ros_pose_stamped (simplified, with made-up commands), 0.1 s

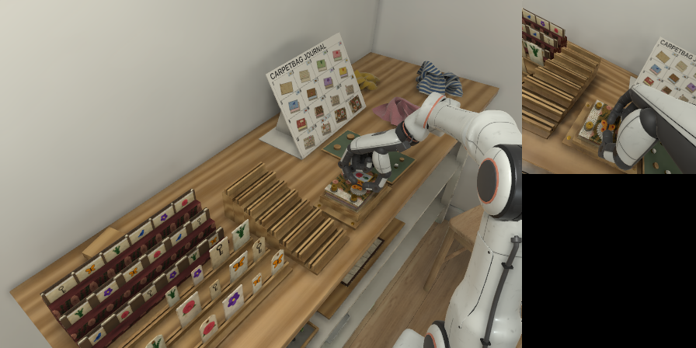R 458 -314 874, -2 20 -98, 100 -3 -2, 6, tips 24 46 155, 26 83 157, 9 64 89, -15 61 79, -31 59 72. Base. Camera 92 474 1634, 52 -56 -65, -75 -66 -3
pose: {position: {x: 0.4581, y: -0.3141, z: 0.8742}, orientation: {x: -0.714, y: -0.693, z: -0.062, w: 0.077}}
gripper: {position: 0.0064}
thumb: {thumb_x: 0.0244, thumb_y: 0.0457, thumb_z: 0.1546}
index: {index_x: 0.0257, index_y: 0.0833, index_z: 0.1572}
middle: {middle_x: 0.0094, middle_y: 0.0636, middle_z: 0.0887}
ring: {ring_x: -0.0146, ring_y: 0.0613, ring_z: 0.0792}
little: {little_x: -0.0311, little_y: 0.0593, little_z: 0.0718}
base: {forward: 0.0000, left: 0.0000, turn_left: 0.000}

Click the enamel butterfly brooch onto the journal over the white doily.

pose: {position: {x: 0.4576, y: -0.3141, z: 0.8726}, orientation: {x: -0.714, y: -0.693, z: -0.063, w: 0.077}}
gripper: {position: 0.0000}
thumb: {thumb_x: 0.0254, thumb_y: 0.0527, thumb_z: 0.1516}
index: {index_x: 0.0267, index_y: 0.0772, index_z: 0.1542}
middle: {middle_x: 0.0094, middle_y: 0.0637, middle_z: 0.0887}
ring: {ring_x: -0.0142, ring_y: 0.0619, ring_z: 0.0795}
little: {little_x: -0.0303, little_y: 0.0593, little_z: 0.0719}
base: {forward: 0.0001, left: -0.0002, turn_left: 0.000}
